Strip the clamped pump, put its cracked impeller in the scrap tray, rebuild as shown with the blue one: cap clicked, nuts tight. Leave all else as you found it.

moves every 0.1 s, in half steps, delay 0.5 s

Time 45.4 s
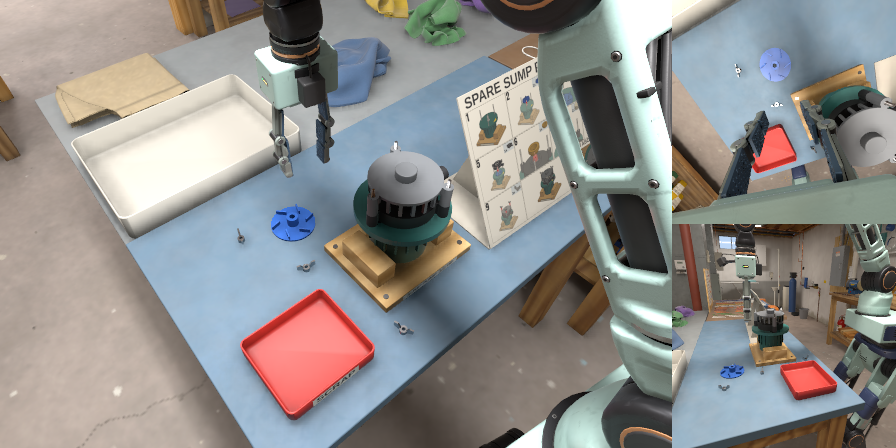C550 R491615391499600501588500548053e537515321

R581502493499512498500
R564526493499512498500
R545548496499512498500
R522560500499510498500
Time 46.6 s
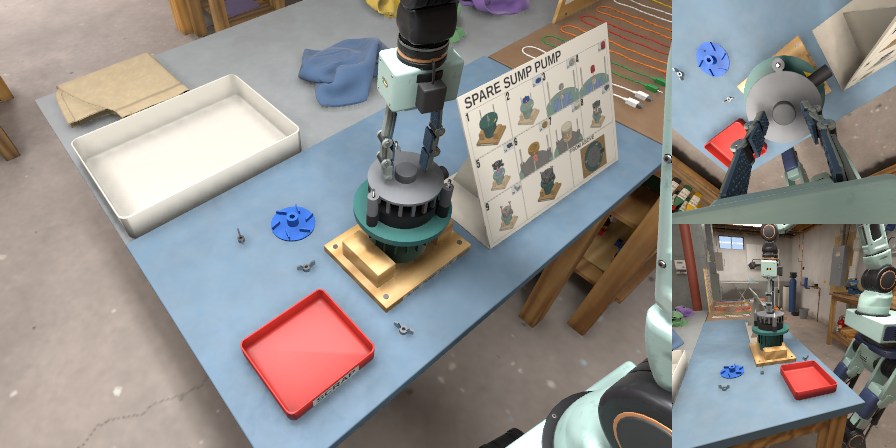C550 R527620387500600500595500530053e551507314

hold
R500500500500500500500
hold
hold
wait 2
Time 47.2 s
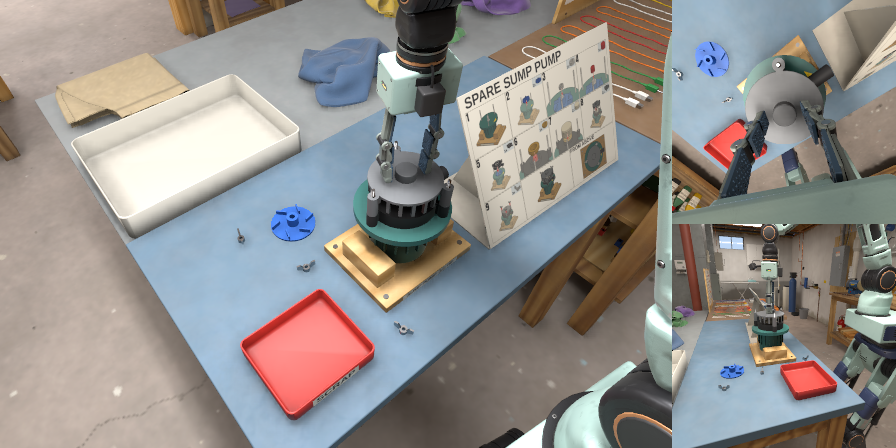C550 R527620387500600500596500529051e551507314

hold
R500488500
R500468500
R500446500
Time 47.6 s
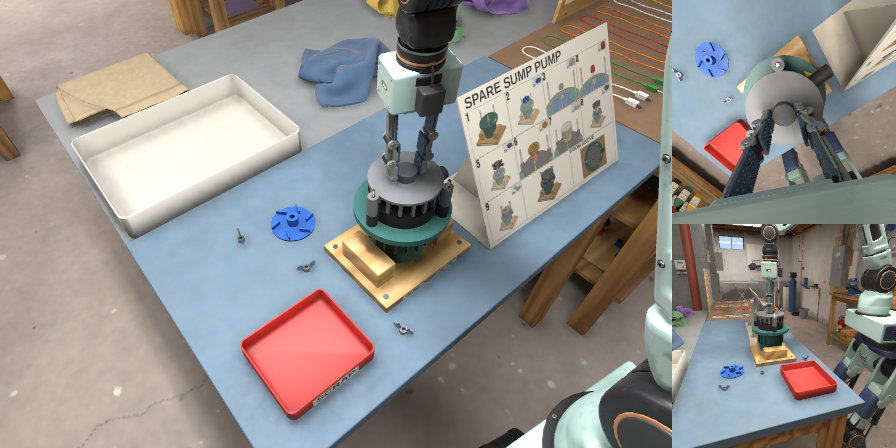C550 R527620387500600500596500529034e551507314

R500434500
R497428499
R492426497
R473434491
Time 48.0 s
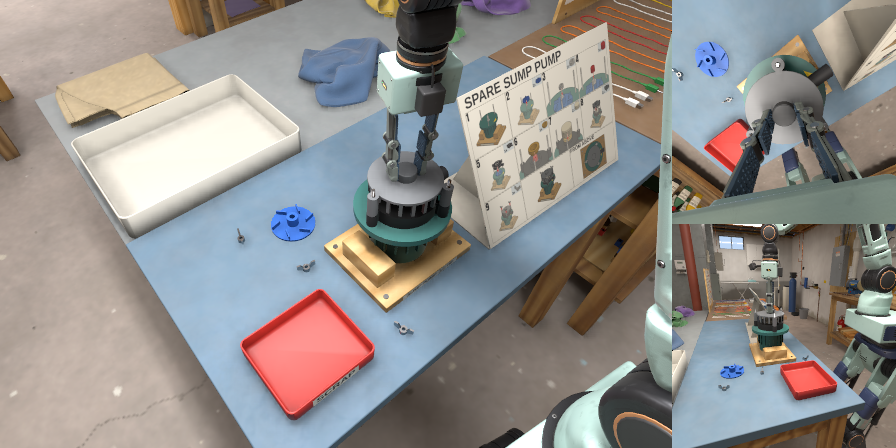C550 R527620387500600500596500529033e551507314

R446452482
R423480476
R406504473
R403524472
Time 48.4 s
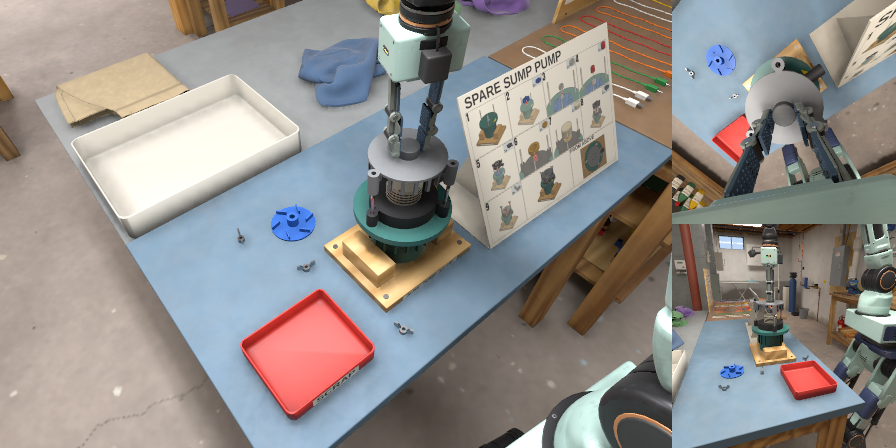C550 R526604387500600500596500529033e554504308

R405538471e455514509
R407548470
R411554473
R416562475
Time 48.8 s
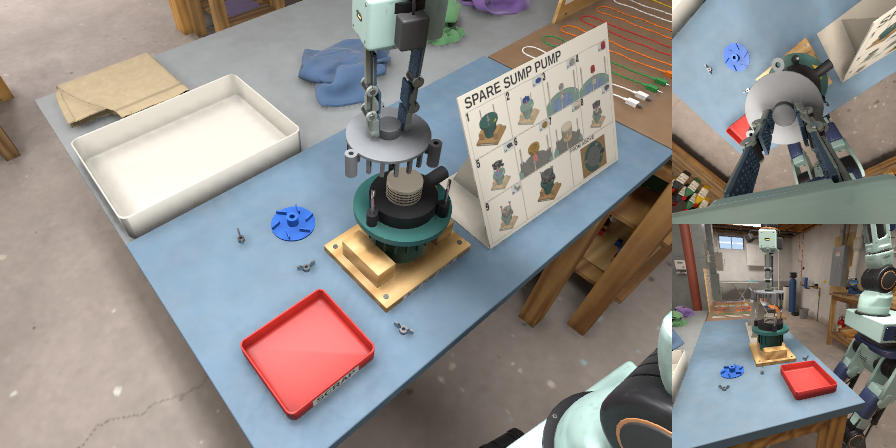C550 R515596384500600500596500529033e553504306

R421568477
R426574477
R431578478
R439584481
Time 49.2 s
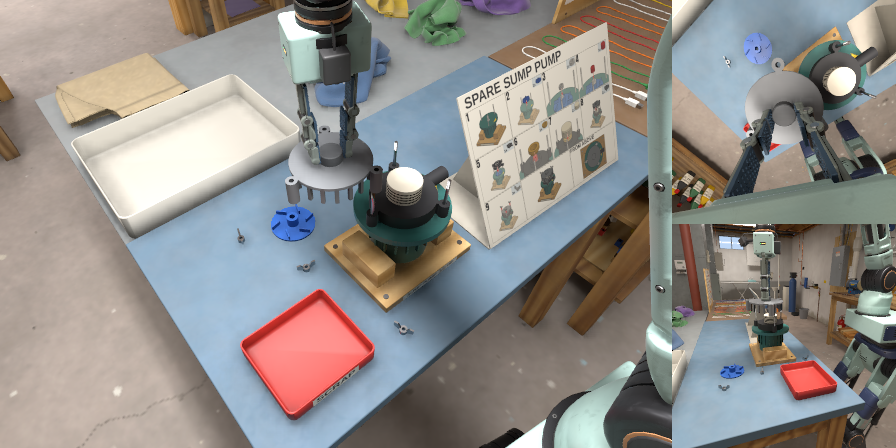C550 R492605376501600500596499529033e540508309

R445588485
R453594486
R463598489
R476594492
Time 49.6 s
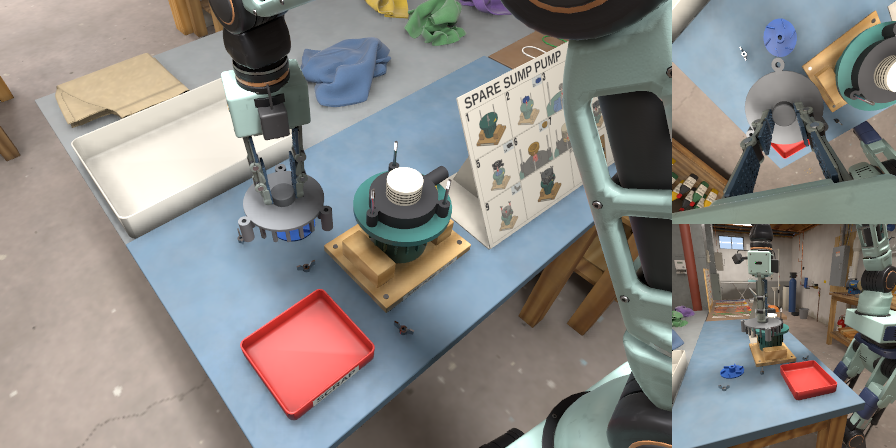C550 R475621371501600500596499529033e529515314

R487586495
R496566500
R500548500
R500528500
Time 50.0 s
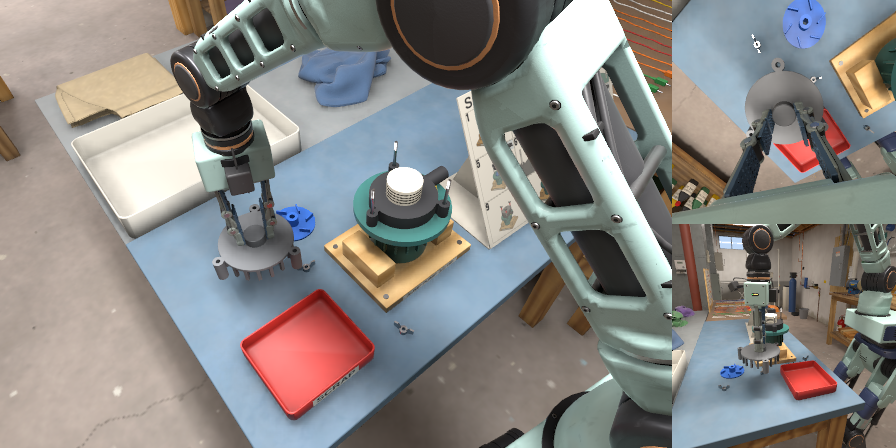C550 R463641367501600500596499529033e517526318

hold
hold
R500504500500500500514
hold
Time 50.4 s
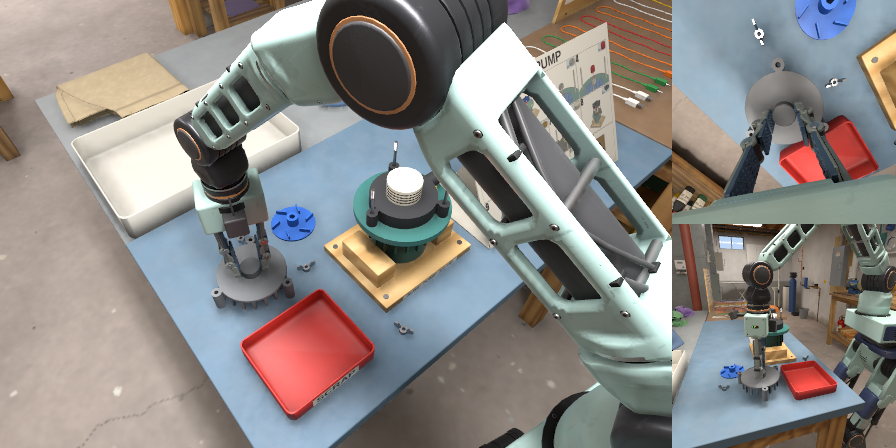C550 R461657366501600500596499529033e512532321

hold
hold
hold
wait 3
R500496500
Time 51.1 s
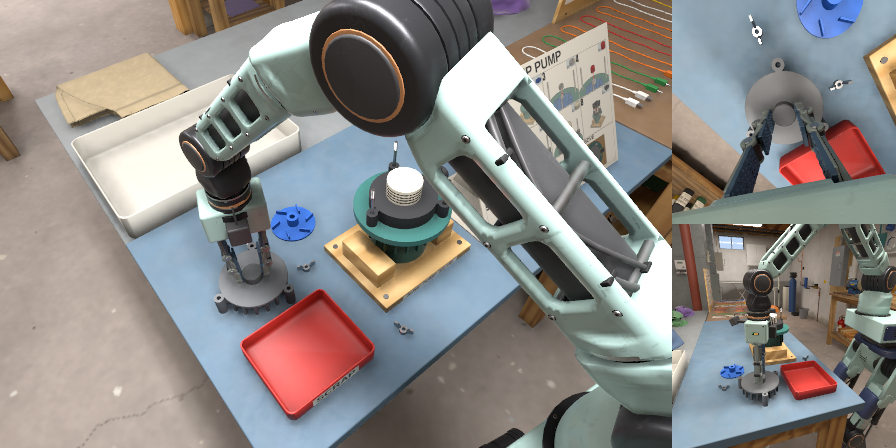C550 R461661367500600501596500529033e511534322

R500478500
R502456499
R508432503
R516416505500500500527
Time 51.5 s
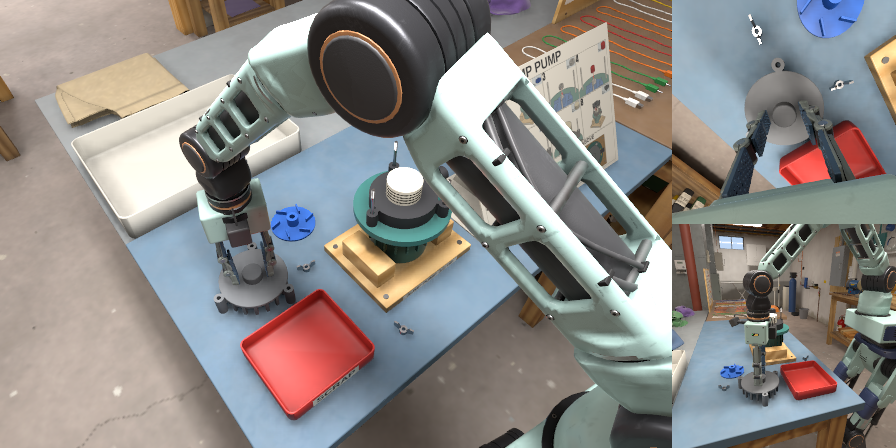C550 R461661367500600501596500529048e511534322

R531410509
R544410512
R553418516
R559422520
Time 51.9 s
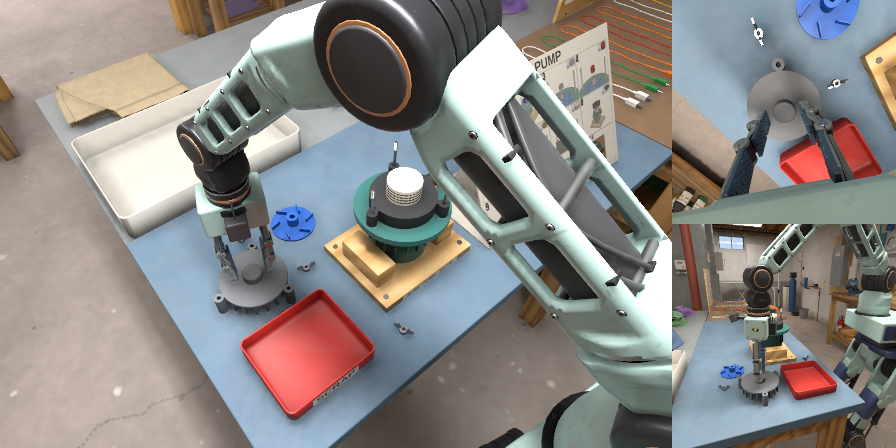C550 R461656367500600501596500529048e513531321

R566428521
R573432522
R577438524
R580444525
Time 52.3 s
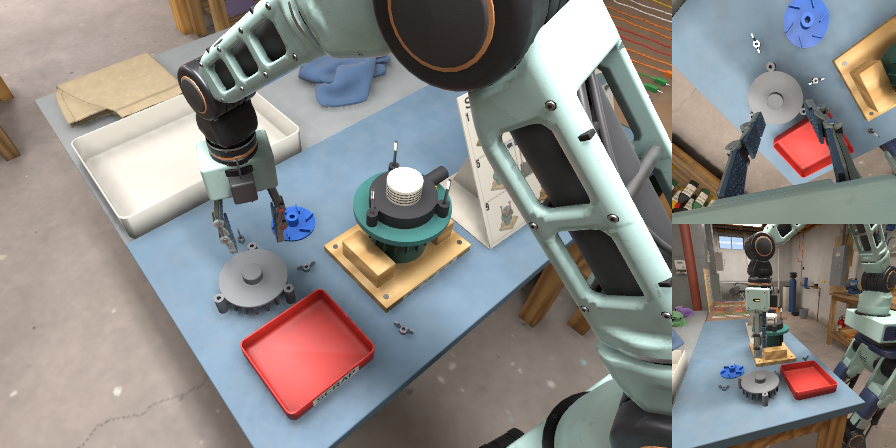C550 R467637368499600501596500529070e522521316

R584452525
R589458527
R590466529
R593478530
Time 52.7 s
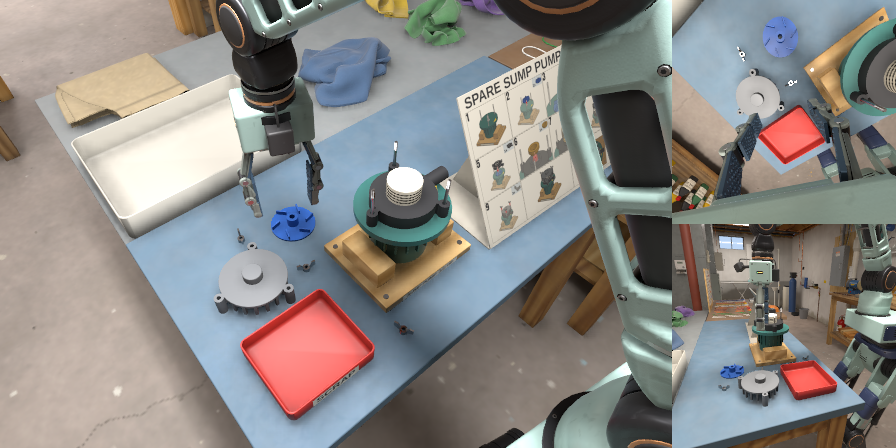C550 R483619374499600501596500529075e537510312

R592498528
R585516527
R569542522
R548562516
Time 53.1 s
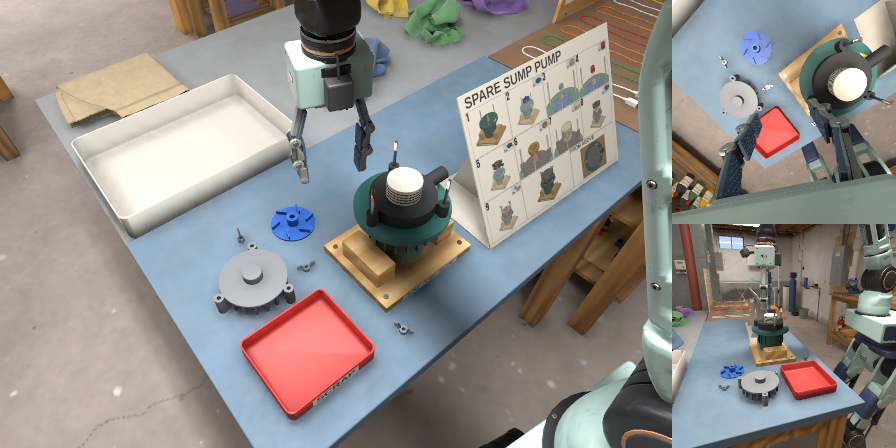C550 R502609380499600501596501529075e547506309

R524570508
R509566504
R503554501
R500536500
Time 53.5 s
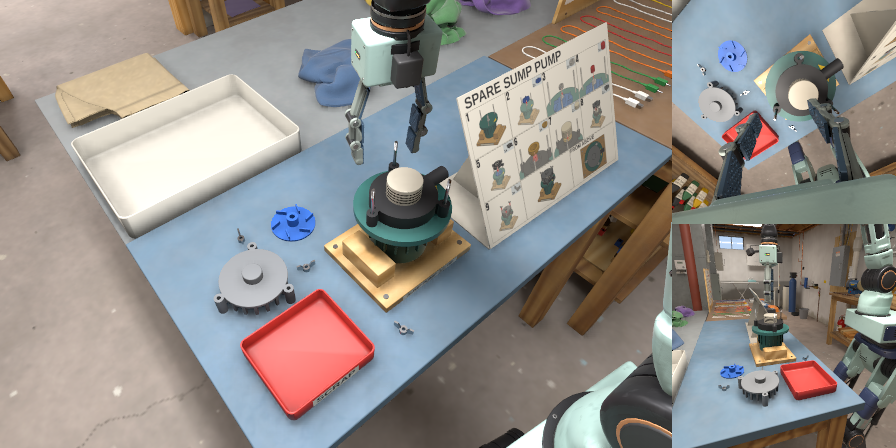C550 R522609386499600500596501529075e552505311

R499516498
hold
R500500500
hold
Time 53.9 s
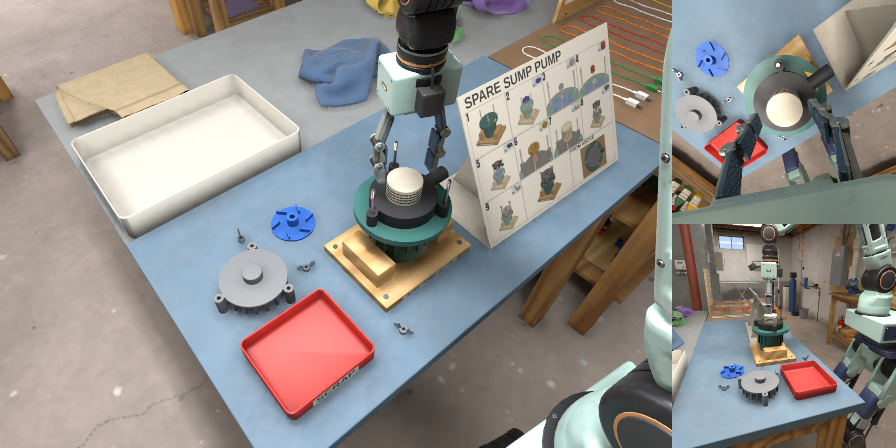C550 R527623387500600500596500529075e551508315

R500500500500500500475
R500500500
hold
hold
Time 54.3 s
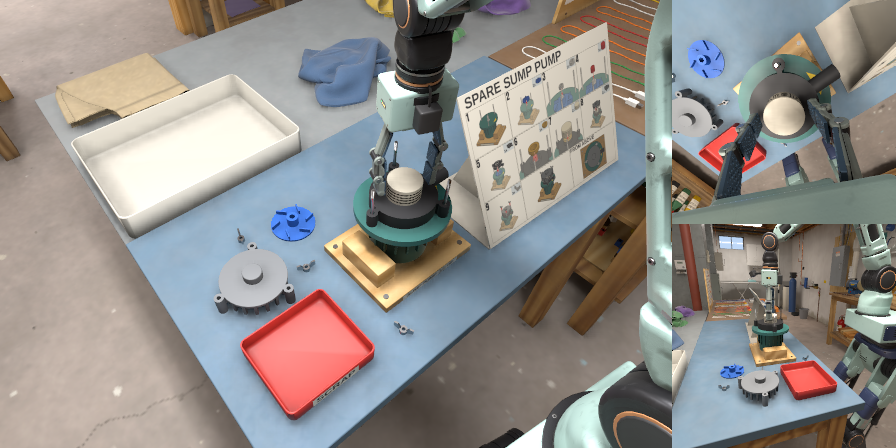C550 R527627387500600500596500529075e550509317

hold
hold
R500496500
R500480500
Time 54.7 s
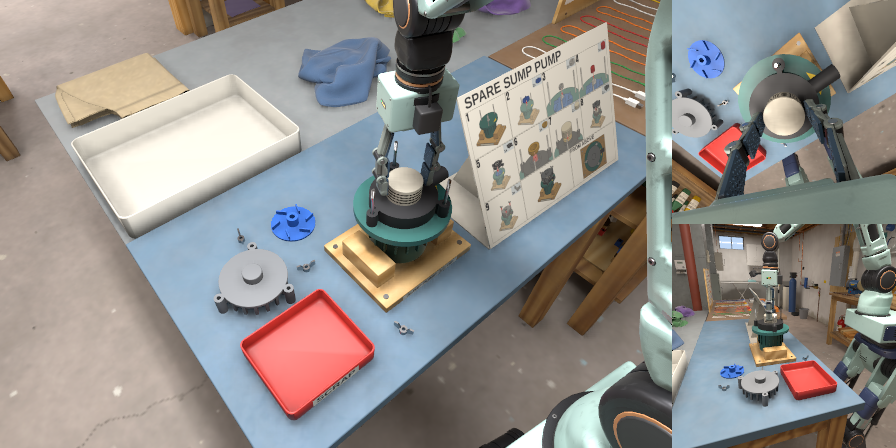C550 R527628387500600500596500529059e550509317

R500462500
R501448497
R503442492
R514440475
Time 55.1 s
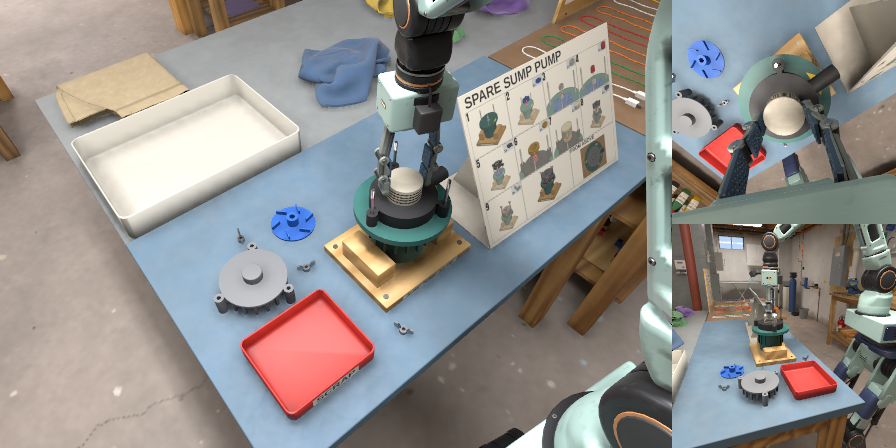C550 R527627387500600500596500529058e550509317

R528444453499500498500
R538462437
R542486428
R541520430
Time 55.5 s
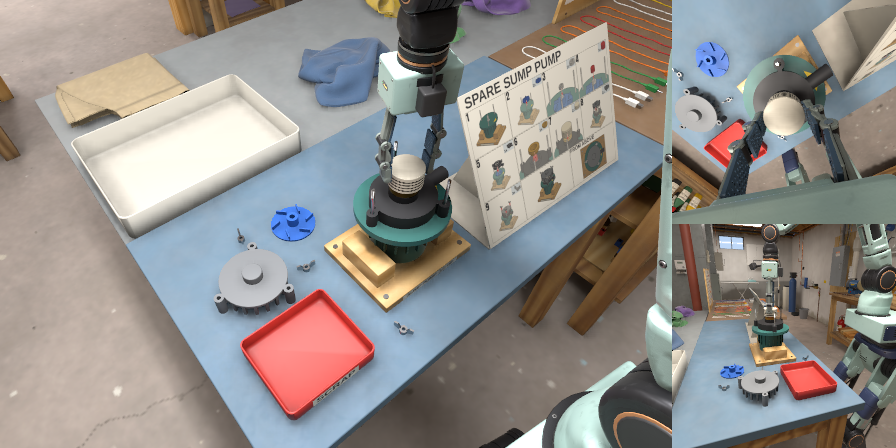C550 R527617387499600501596500529058e552506312

R537548435
R531572449
R525586461
R517592471
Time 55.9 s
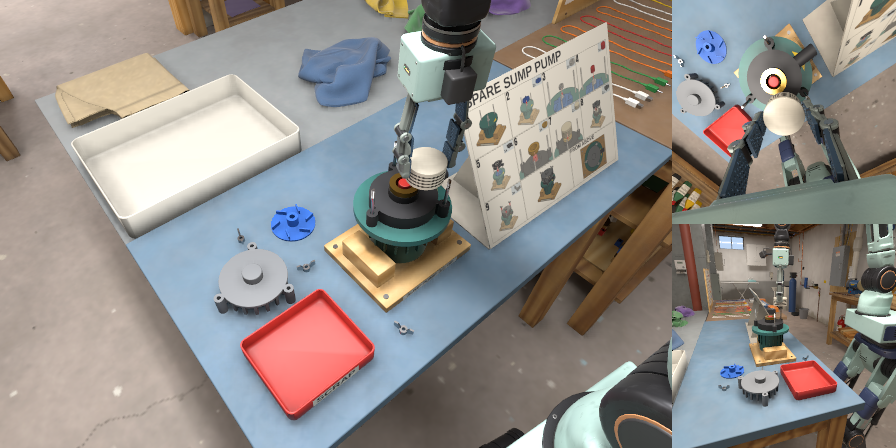C550 R533608376500600501596500529058e559501302

R511596477
R508596485
R507598487
R504598491
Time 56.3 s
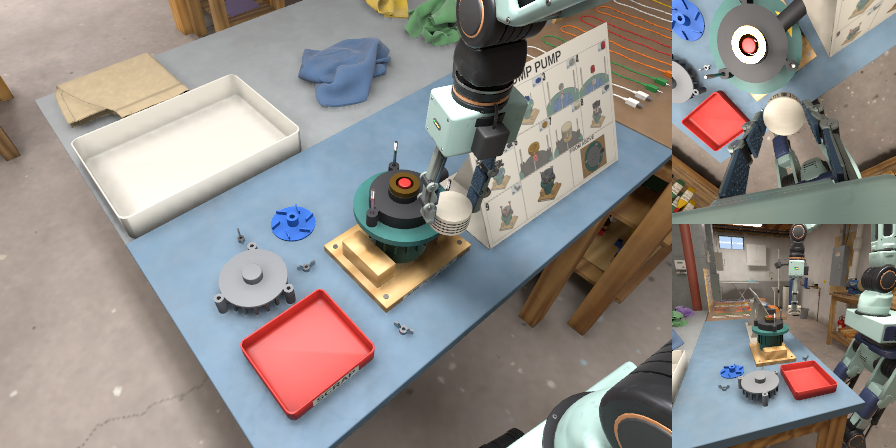C550 R542623362500600500596500529058e563500295

R502594495
R504582498
R502568499
R500550500
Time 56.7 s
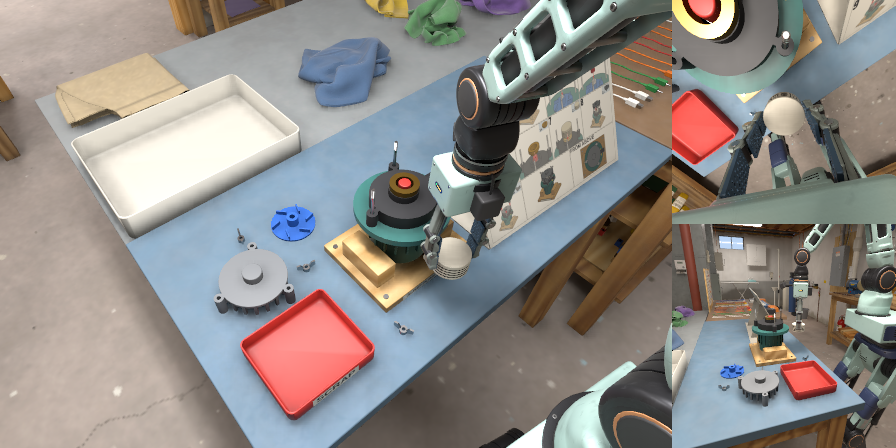C550 R544645358500600500596500529058e556504308

R499534498
R500516500
hold
hold
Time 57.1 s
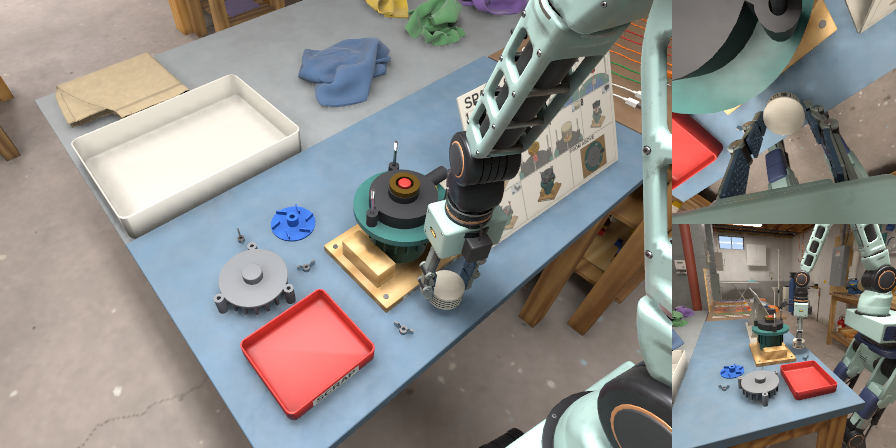C550 R544662357501600500596500529058e551510321

R500500500
hold
hold
hold
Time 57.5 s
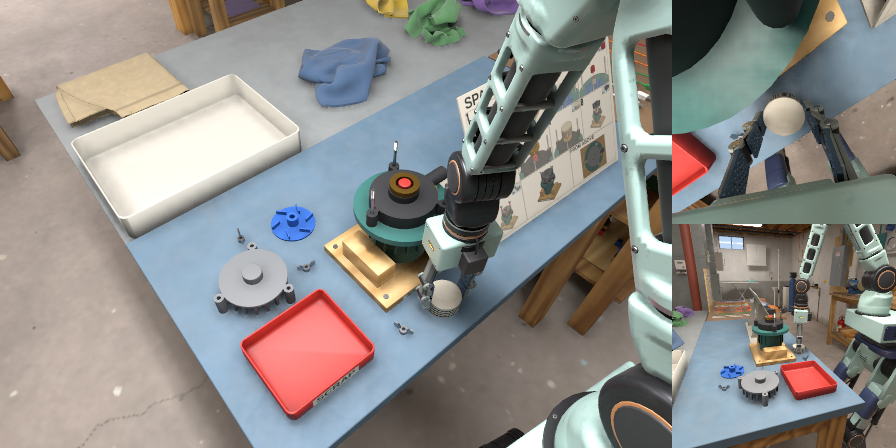C550 R544668357500600500596500529058e550514328

R500500500500500500514
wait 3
R500494500
R500478500
R499454498
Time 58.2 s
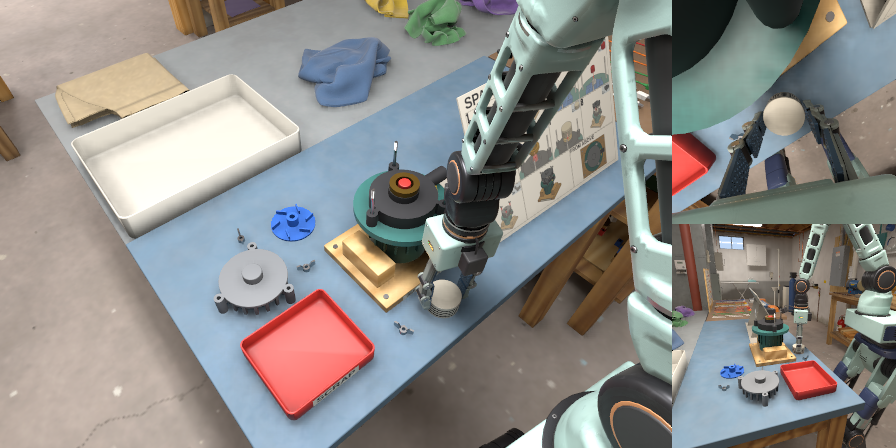C550 R544668357500600500596500529066e550514328

R500430500
R499414503500500500494
R496406504
R494402510
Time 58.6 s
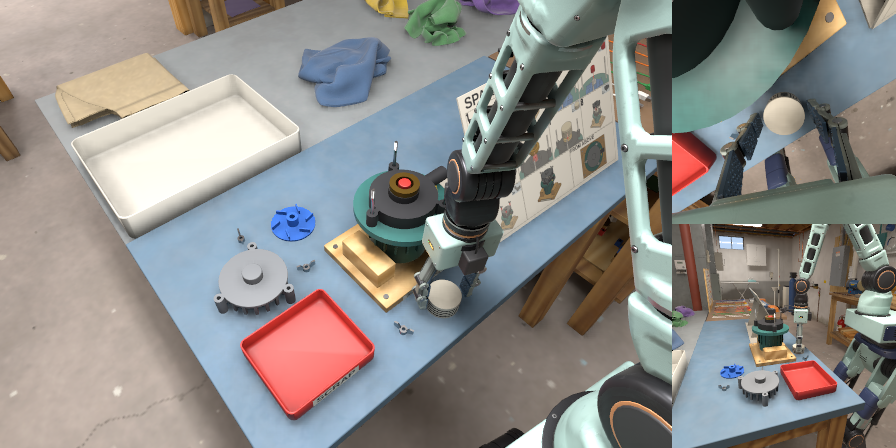C550 R544666357500600500596500529072e550513326

R492400515
R490406521
R486406529
R478412538
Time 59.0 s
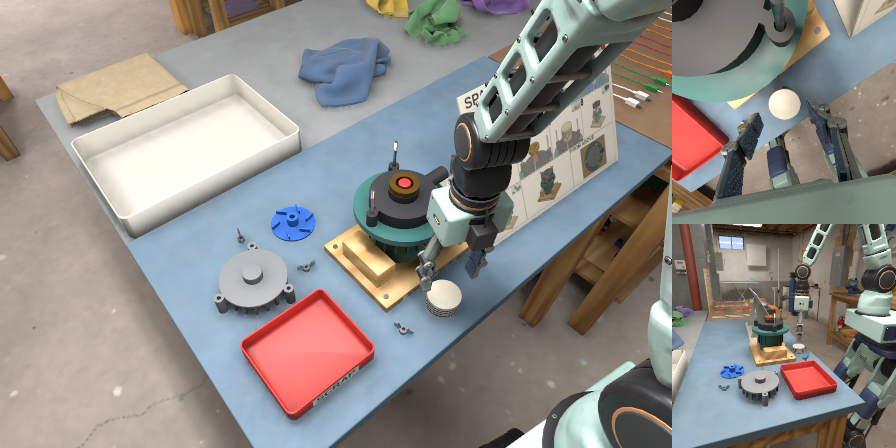C550 R544648358500600501596500529066e555504309

R470422548
R463438561
R460464571
R458492572
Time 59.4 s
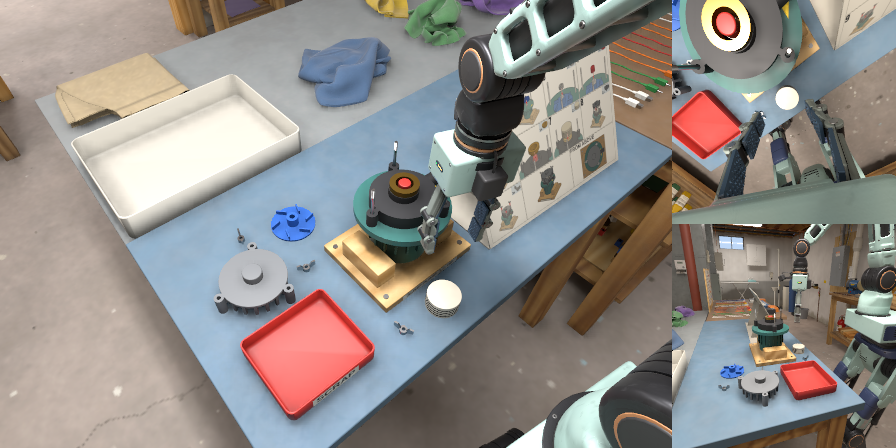C550 R541626362500600501596500529066e562500297

R460522569
R468544556
R478558538
R489556519
